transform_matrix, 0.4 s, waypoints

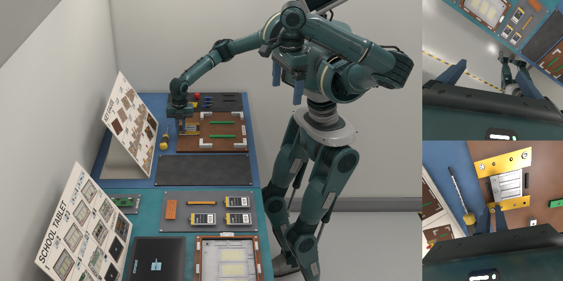R 465 -311 33, 0 0 -100, -94 34 0, 12. L 360 379 521, 0 0 -100, 0 -100 0, 110. Base. Camera 960 1428 1109, -29 -80 -53, -94 34 0
right matrix: -0.337 -0.941 -0.003 0.465 -0.941 0.337 -0.002 -0.311 0.003 0.002 -1.000 0.033; gripper: 0.012
left matrix: 1.000 0.000 0.000 0.360 0.000 -1.000 0.000 0.379 0.000 0.000 -1.000 0.521; gripper: 0.110
base: 0.000 0.000 0.000

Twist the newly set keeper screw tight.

right matrix: 0.520 -0.854 0.001 0.465 -0.854 -0.520 -0.003 -0.311 0.003 0.001 -1.000 0.037
